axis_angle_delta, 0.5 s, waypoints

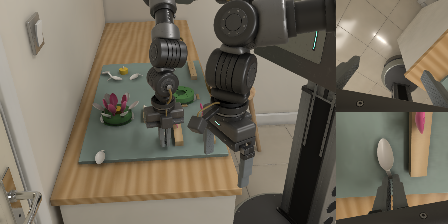R 540 -66 36, 0 0 -100, -97 26 0, 5. L 571 274 204, 0 0 -100, 0 -100 0, 110. Base. Camera 933 738 679, -39 -77 -51, -88 46 -3

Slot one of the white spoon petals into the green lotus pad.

right position: 0.7 -0.9 -1.0; rotation: 0.02 -0.03 1.00 9.1; gripper: 0.6
left position: 0.0 0.0 0.0
base: 0.0 0.0 0.0
